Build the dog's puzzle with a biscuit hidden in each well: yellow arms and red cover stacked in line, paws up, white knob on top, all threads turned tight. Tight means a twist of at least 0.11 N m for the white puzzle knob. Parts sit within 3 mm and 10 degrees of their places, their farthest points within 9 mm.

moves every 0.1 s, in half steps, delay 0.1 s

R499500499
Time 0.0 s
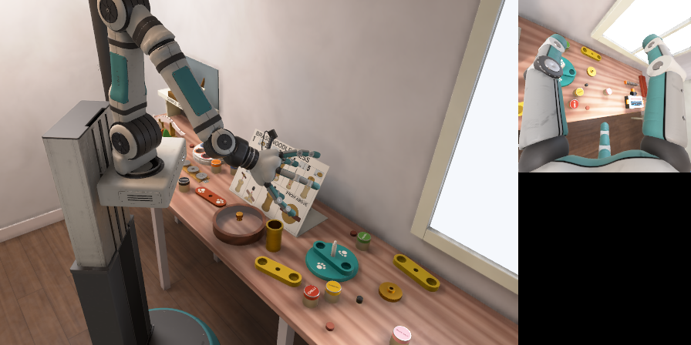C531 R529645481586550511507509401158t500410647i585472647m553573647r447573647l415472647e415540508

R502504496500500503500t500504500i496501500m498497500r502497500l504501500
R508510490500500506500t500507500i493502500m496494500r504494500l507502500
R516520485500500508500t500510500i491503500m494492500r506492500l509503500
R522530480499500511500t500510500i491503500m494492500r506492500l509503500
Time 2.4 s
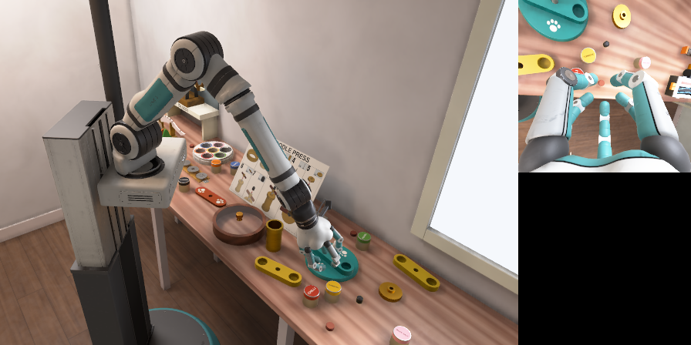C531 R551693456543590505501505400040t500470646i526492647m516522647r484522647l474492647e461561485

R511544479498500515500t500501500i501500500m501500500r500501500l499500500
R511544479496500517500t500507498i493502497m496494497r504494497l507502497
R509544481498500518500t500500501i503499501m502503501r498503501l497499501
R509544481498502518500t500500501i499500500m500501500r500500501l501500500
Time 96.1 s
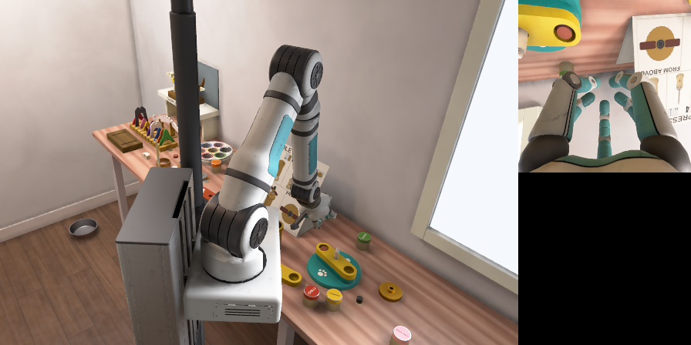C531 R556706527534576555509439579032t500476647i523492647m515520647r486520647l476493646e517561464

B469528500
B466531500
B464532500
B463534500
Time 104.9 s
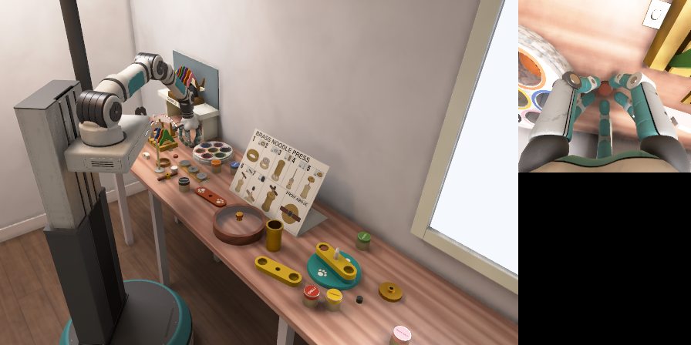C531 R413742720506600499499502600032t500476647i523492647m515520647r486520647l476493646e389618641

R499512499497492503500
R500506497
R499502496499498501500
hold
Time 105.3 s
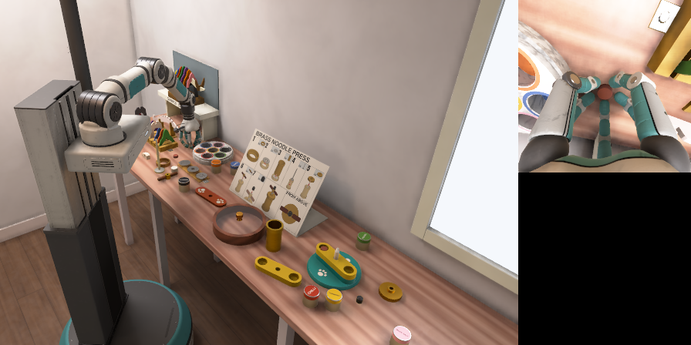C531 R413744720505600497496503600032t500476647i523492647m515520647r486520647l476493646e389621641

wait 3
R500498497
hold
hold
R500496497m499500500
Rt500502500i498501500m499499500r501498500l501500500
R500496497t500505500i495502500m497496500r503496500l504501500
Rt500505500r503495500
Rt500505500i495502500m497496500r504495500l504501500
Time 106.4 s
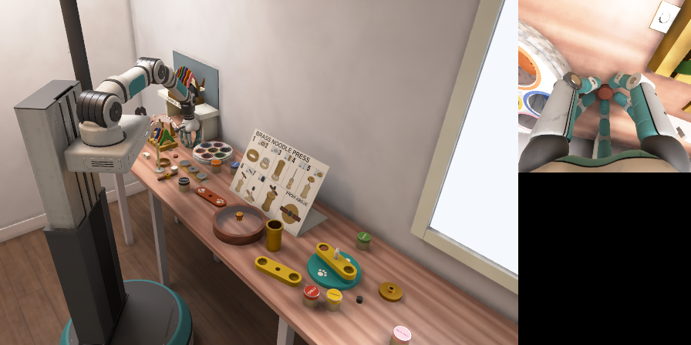C531 R413744720505600497495503600029t500478647i522493647m514519647r487518647l477493646e390621641

Ri496501500m497496500l504501500
Rt500501499i498500499m499499499r502498499l501500500
Rt500502499i497501498m499498499r502498498l501500499
R499494496503504497500
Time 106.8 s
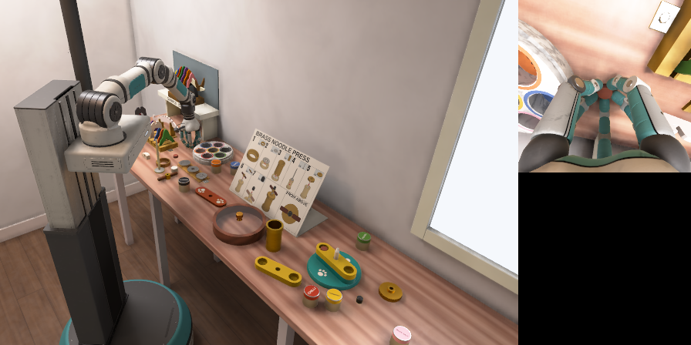C531 R413743720505600497495503600021t500481647i518494647m511516647r489515648l481494647e390621641

R499486496504508496500t500502499i498501499
R497470494506516495500m499499499
R498460491507522496500
R496462490507524499500
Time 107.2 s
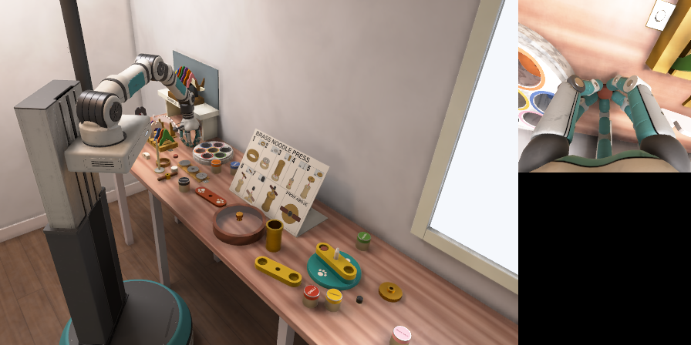C531 R413741719507600499502501600021t500482647i518494647m511516647r489515647l482494646e389616641

R498466489506522500500
R499468490503520503500
R498464489500520506500
R498458486498526510500
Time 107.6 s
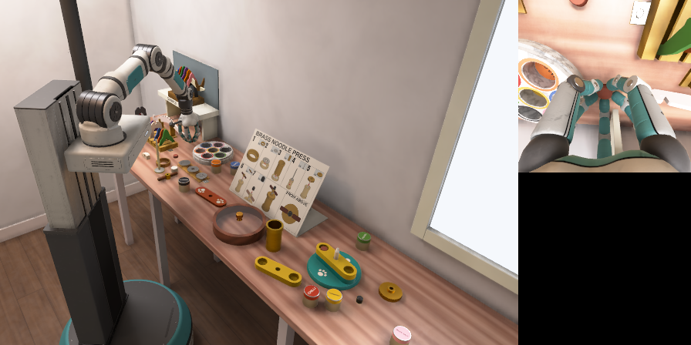C531 R413734718507600502518497598021t500482647i518494647m511516646r489515647l482494646e389607639

R498452483498530513500
R499466487498520510500
hold
hold
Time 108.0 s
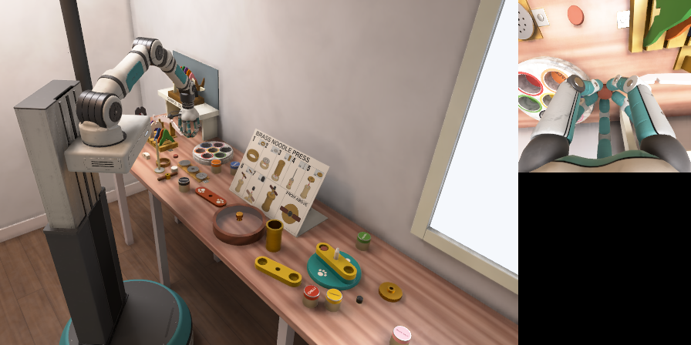C531 R412725715500600500535500594021t500482647i518494647m511516646r489515647l482494646e390600637

hold
R499490499
R499478496
R499458493
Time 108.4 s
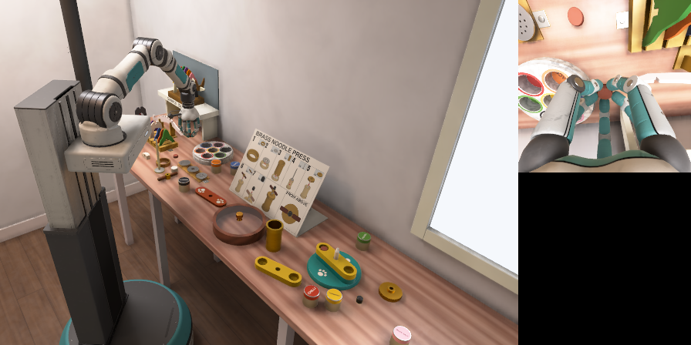C531 R412725715500600500535500594021t500482647i518494647m511516646r489515647l482494646e390600637

R501442486501500499500
R505438463507502496500
R507444439514504495500
R510458421522504494500
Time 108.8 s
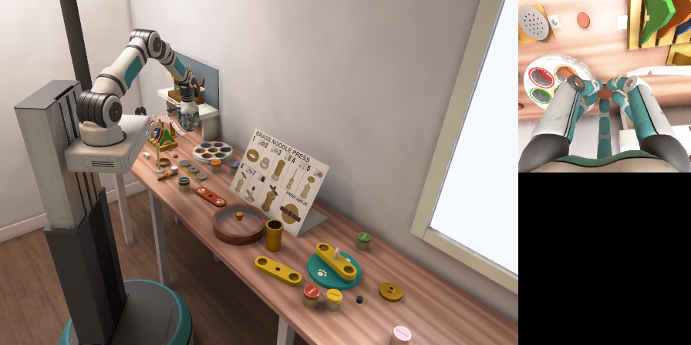C531 R413713710502600504536496593021t500482647i518494647m511516646r489515647l482494646e389584629

R512474414525504491500
R512486409526504490500
R512494406527504489500
R513498404527506489500
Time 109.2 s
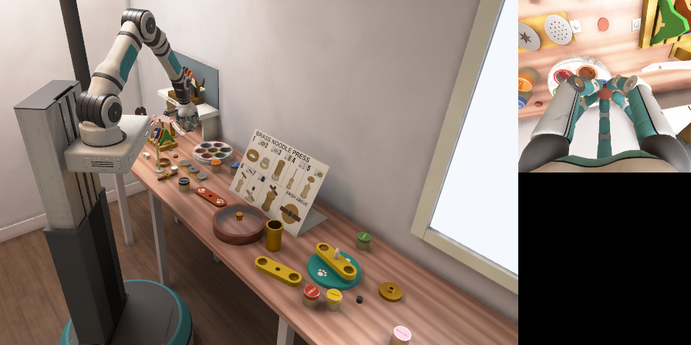C531 R416709695507598520538479590021t500482647i518494647m511516646r489515647l482494646e389570619

R512500406527506489500
R510500416529506487500
R511500426528506486500
R512500441523504487500
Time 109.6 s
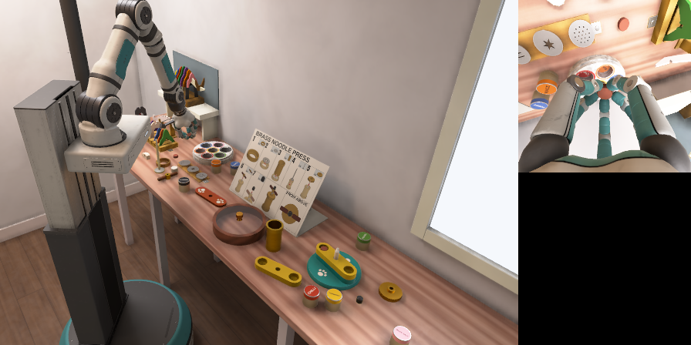C531 R418708675518589542539455580021t500482647i518494647m511516646r489515647l482494646e390560608

R507500456518504490500
R501498477510502493500
R500498492
Ri499502499m499498499r501497499
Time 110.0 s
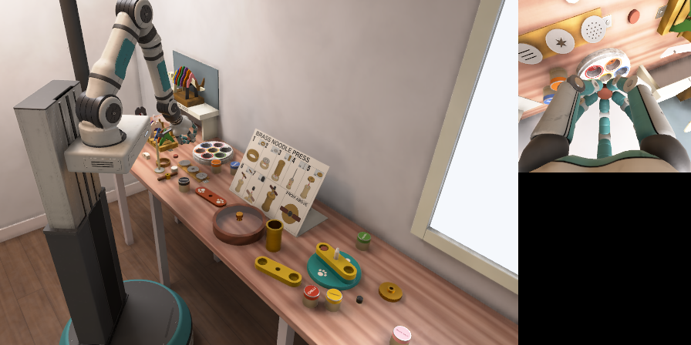C531 R420708668524583550537444574021t500482647i518494647m511516646r489515647l482494646e391560607

hold
hold
hold
B502498500
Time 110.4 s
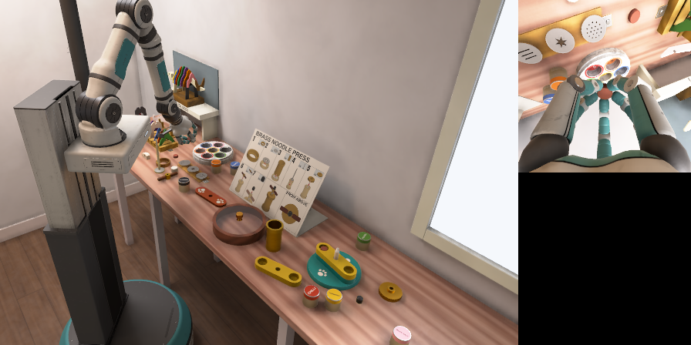C531 R420708668524583551537444574021t500482647i518495646m511516646r488515647l482494646e391560607

Ri498500499 B508492500
B518483500
R503498494501500501500 B528474500
Rr503498498 B536466500
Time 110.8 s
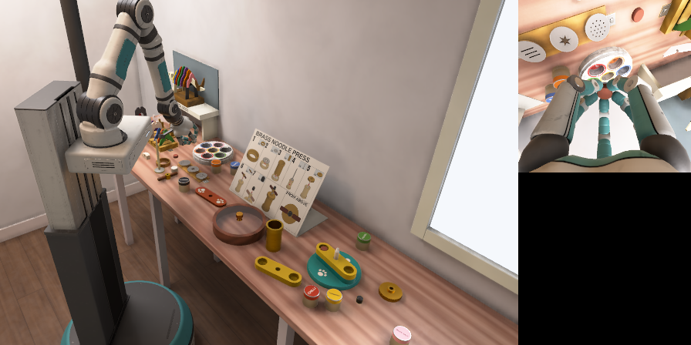C531 R424708664525583550537444574021t500482647i518495646m511516646r488514647l482494646e398560600

B542460500
B545457500
B546456500
B544458500
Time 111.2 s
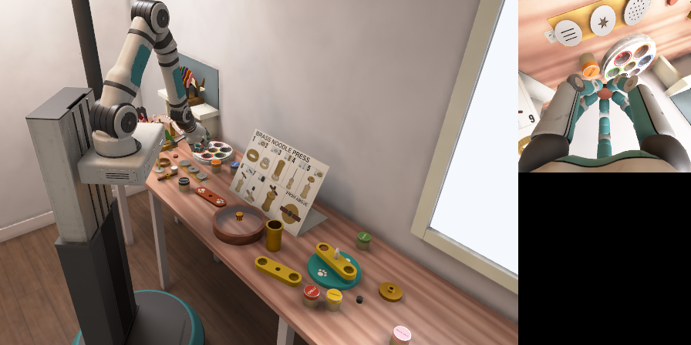C531 R440708648524583551537444574021t500482647i518494646m511516646r489515647l482494646e411560587

B540462500
B533469500
B525476500
B516485500
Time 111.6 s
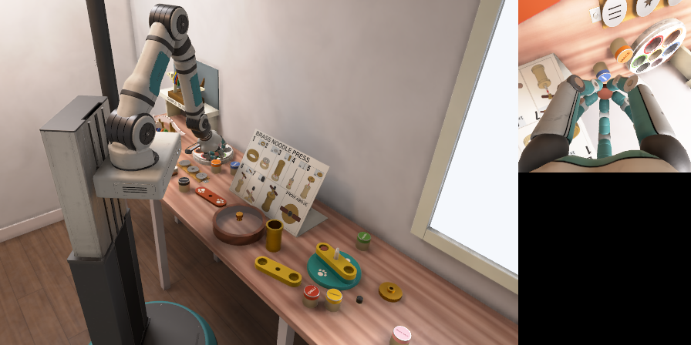C531 R458708632524583551537444574021t500482647i518494646m511516646r489515647l482494646e428560571

R496498498
hold
hold
hold
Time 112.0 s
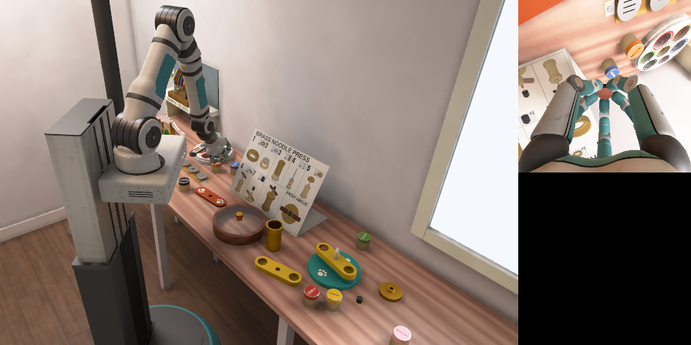C531 R461708628524583551537444574021t500482647i518494646m511516646r489515647l482494646e432560567

hold
hold
hold
hold
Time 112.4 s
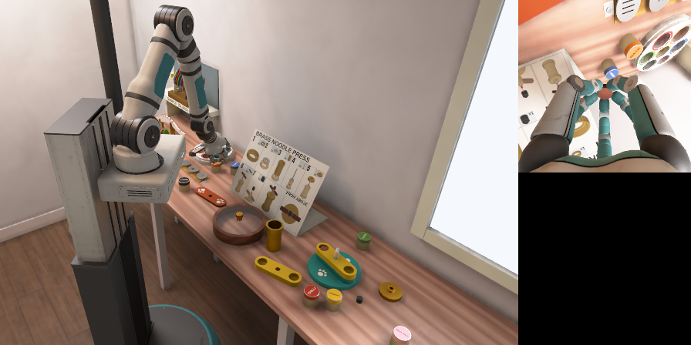C531 R461708628524583551537444574021t500482647i518494646m511516646r489515647l482494646e432560567

R500498497
R509498486497502500500
R520498474494502500500
R533498459492504500500
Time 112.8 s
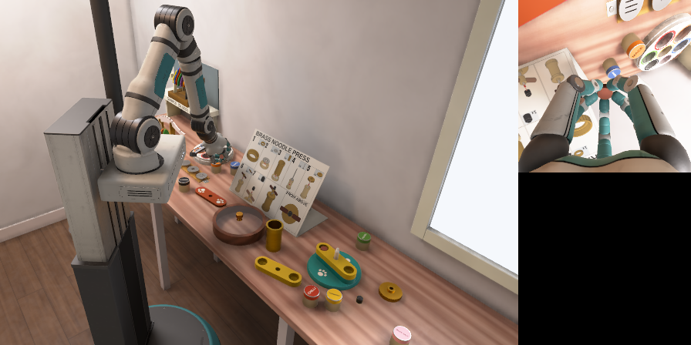C531 R463708626525584549538445575021t500482647i518494646m511516646r489515647l482494646e433559566

R545500443490506498500
R559500428486506496500
R568500417485506495500i498499499r502499499
R572500413485506495500
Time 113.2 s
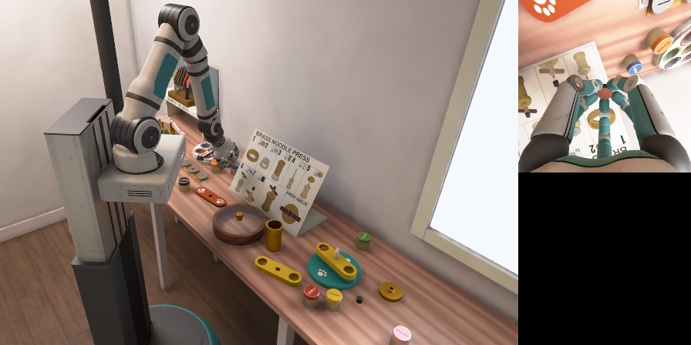C531 R473709614527587541540451577021t500482647i518494646m511516646r489515647l482494646e437558561

R573500410485508498500
R572500413485508498500
R572500413485506498500
R572502413484506501500i499501500m499499499
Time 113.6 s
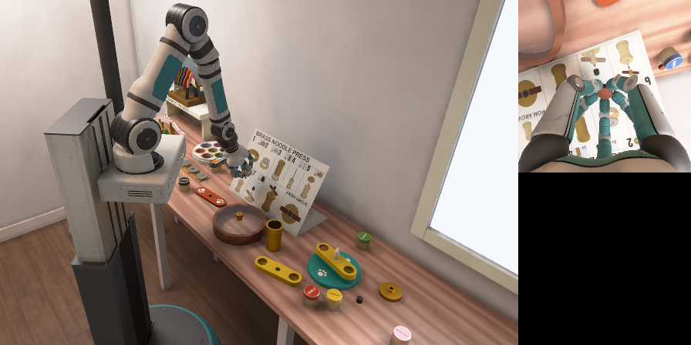C531 R491709593531591529543460581021t500482647i518493646m512515646r489515647l482494646e446556551

R574502412484506501500
R574500412484506501500
R573500410486506502500
R570500413489506502500
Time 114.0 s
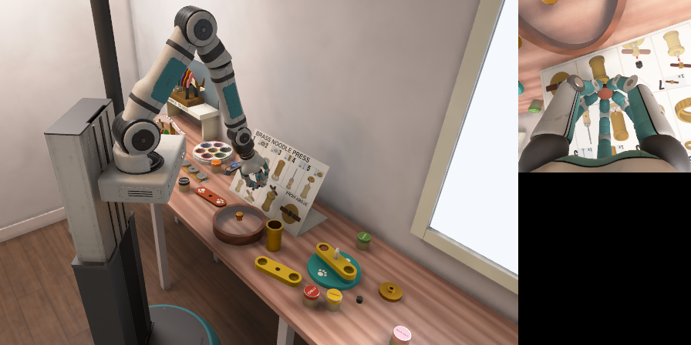C531 R504710577530593519546468583021t500482647i518494647m512516646r489515647l482494646e452557545

R568502414490504504500
R571500412488504505500
R574500409490506507500
R574500406490506507500i498501499r501498499
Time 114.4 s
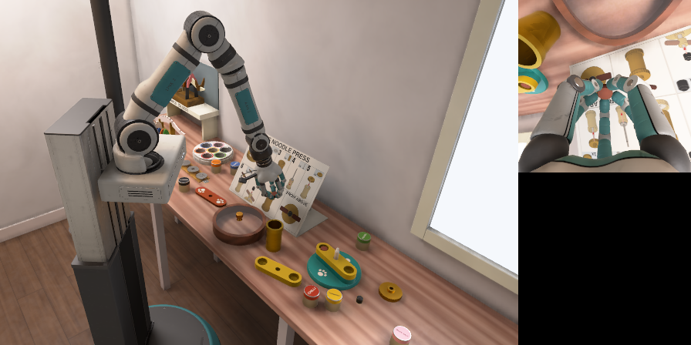C531 R519710559527596511550476583021t500482647i518494647m512516646r489515647l482494646e459559537

R574500409491504508500
R573500410493504507500
R573500410493504507500
R571500412494504508500
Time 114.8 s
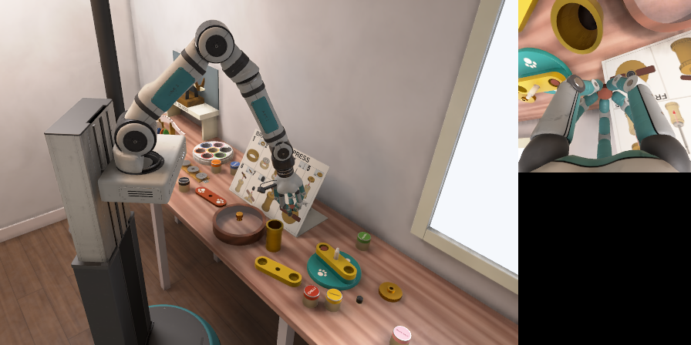C531 R535711540522597505554484583021t500482647i518494647m512516646r489515647l482494646e467563528

R572500413495504510500
R572500413495504510500
R573500410497504508500
R573500410497504508500
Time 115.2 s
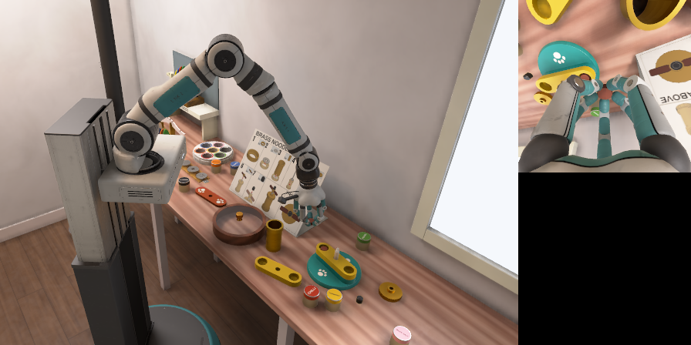C531 R553711519514599501558491581021t500482647i518494647m511516646r489515647l482494646e477572517

R571500412497504508500
R572500413500504508500
R571500414500504508500
R565500420500504508500
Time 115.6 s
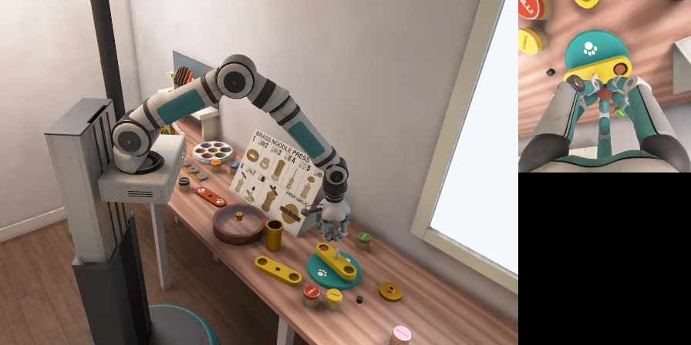C531 R568712501506600500560496580021t500482647i518494647m511516646r489515647l482494646e485585509

R557500429500504508500
R544498444501502507500
R530498462500502506500
R515498478500502503500
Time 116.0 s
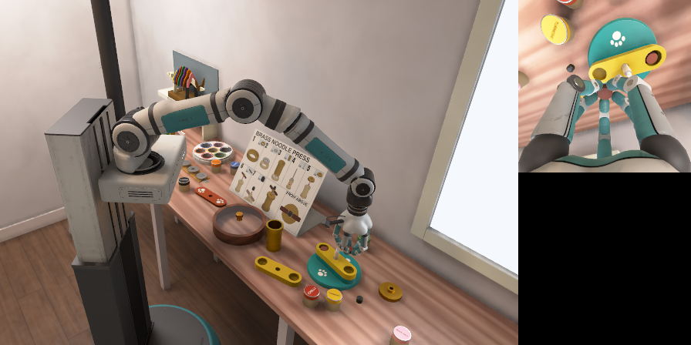C531 R578712489501600500562499579021t500482647i518494647m511516646r489515647l482494646e490596504

hold
R499498499
R499498501
hold
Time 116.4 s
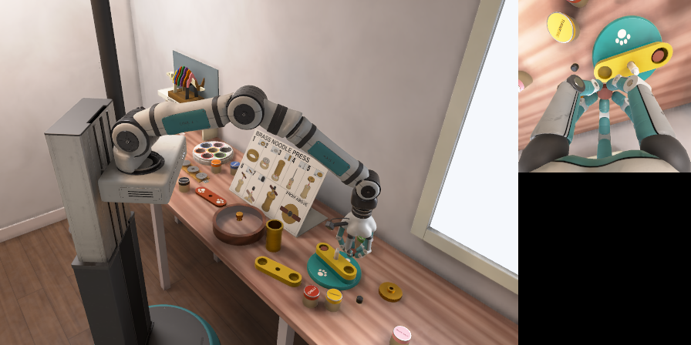C531 R579712488500600500562500578021t500482647i518494647m511516646r489515647l482494646e491599502

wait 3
Ri499502499
R497498500
R496498501
hold
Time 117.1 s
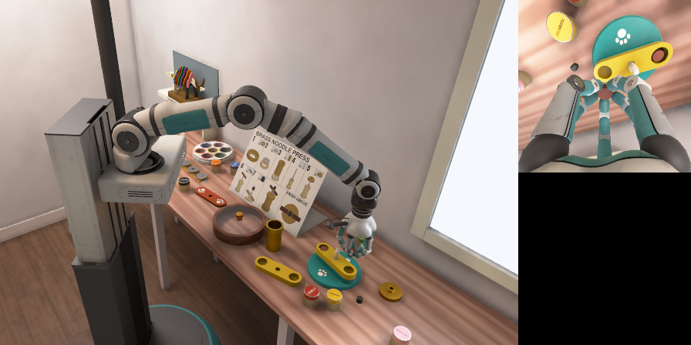C531 R579712488500600500562500578021t500482647i518495646m511516646r489515647l482494646e491599502

hold
hold
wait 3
R499520499
R499542499
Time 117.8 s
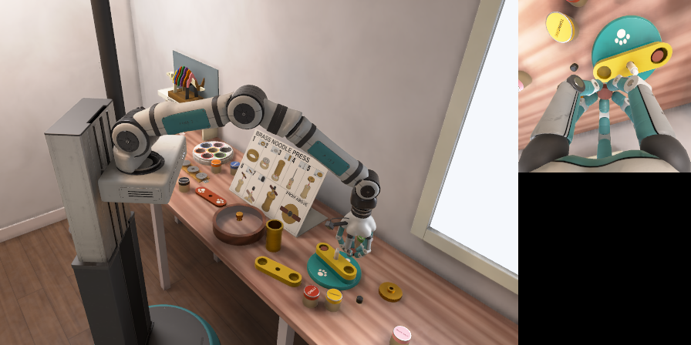C531 R579714488500600500562500578021t500482647i518495646m511516646r489515647l482494646e491600502

R496556498
R496556498
R496546498
R499534499
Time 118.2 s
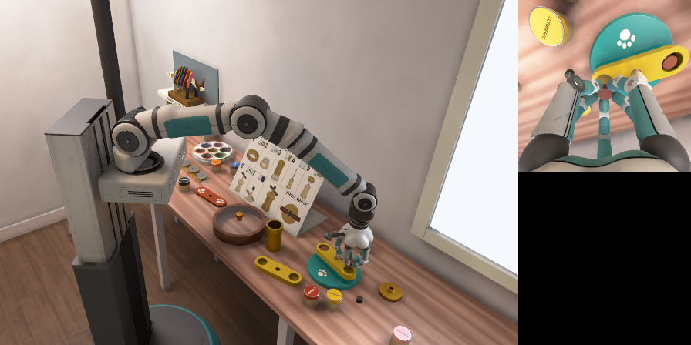C531 R579724488500600500562500578021t500482647i518495646m511516646r489515647l482494646e493606502

R499522499i498500500m499499500
R497516500i499500500r502499499
R497508500t500501500m500499500r501500500
Rt500499500i500500499m500500499r499500500
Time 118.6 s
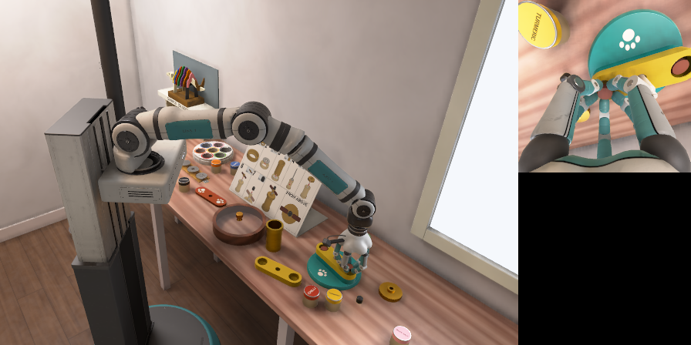C531 R579729488500600500562500578022t500482647i518494647m511516647r489515647l482494646e494611502

Ri501500500r499500500l499500500
R497500500t500499500i502500500m501501500r499501500l498499500
Rt500498500m501502500
Rt500497500i504499500m502503500r498503500l496499500
